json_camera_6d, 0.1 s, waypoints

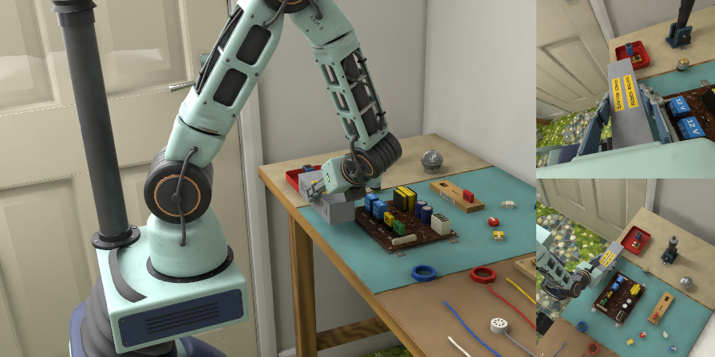R 125 29 1377, -22 26 94, 95 -17 27, 55. Base. Camera 652, -6 -91 -40
{"arm": {"position": [0.125, 0.029, 1.377], "rotation": [-0.234, -0.951, 0.204, 0.946, -0.175, 0.273], "gripper": 0.055}, "base": [0.000, 0.000, 0.000]}

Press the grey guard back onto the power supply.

{"arm": {"position": [0.133, -0.004, 1.358], "rotation": [-0.234, -0.951, 0.201, 0.945, -0.174, 0.276], "gripper": 0.045}, "base": [0.000, 0.000, 0.000]}
